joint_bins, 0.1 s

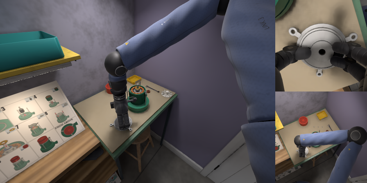R joints 123 17 -117 128 -58 15 10, 546 12 29, -1 0 -100, -99 -14 1, 37, tips 0 -30 159, 15 29 160, -15 29 161. Torso joints 525. Base. Head -8 36. Camera 142 -16 536, 80 -12 -59, -15 -99 0

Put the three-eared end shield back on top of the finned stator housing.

129 129 129 128 127 130 128 37 128 128 128 128 128 128 128 127 127 128 128 128 128 128 128
